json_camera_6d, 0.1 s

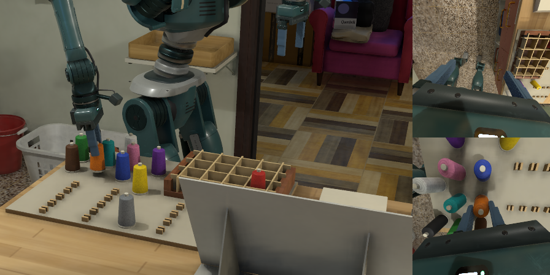R -288 29 1801, 14 93 35, -6 36 -93, 33. L 235 -252 1917, -3 93 36, -51 30 -81, 110. Base. Camera 772, 3 -93 -36
{"right": {"position": [-0.288, 0.029, 1.801], "rotation": [0.989, -0.109, -0.105, -0.059, 0.358, -0.932], "gripper": 0.033}, "left": {"position": [0.235, -0.252, 1.917], "rotation": [0.861, 0.209, -0.464, -0.508, 0.295, -0.809], "gripper": 0.110}, "base": [0.000, 0.000, 0.000]}

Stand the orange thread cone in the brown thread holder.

{"right": {"position": [-0.280, -0.008, 1.785], "rotation": [0.988, -0.110, -0.105, -0.059, 0.357, -0.932], "gripper": 0.000}, "left": {"position": [0.235, -0.252, 1.917], "rotation": [0.861, 0.209, -0.464, -0.508, 0.295, -0.809], "gripper": 0.110}, "base": [0.000, 0.000, 0.000]}
